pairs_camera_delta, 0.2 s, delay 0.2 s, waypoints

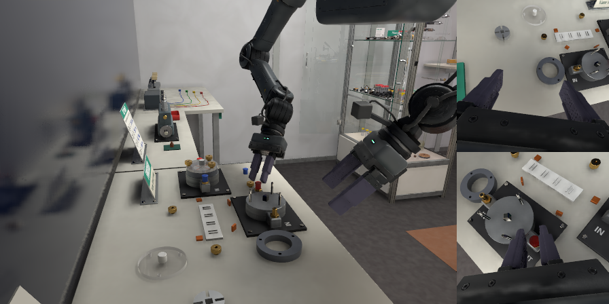R 83 69 940, -32 90 -29, -87 -15 47, 23. L 193 72 611, -65 67 35, 16 -32 93, 94. Base. Camera 1299, -1 -95 -33

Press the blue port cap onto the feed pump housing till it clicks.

R: position x=-7 y=-39 z=+121 rotation rx=+0.1 ry=+19.9 rz=+6.8 grip=+13 | L: position x=-1 y=+0 z=+0 rotation rx=+0.0 ry=-0.3 rz=-0.1 | base forward=+0 left=+0 turn_left=+0.0
